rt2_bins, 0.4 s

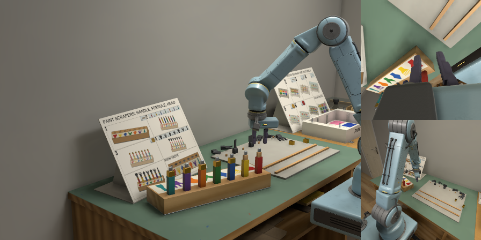R 469 122 985, 4 -4 -100, -69 -73 0, 29. Base. Camera -519 1579 1526, 66 -70 -26, -73 -69 0

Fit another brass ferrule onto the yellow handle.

0 148 42 113 127 128 73 152 128 128 128
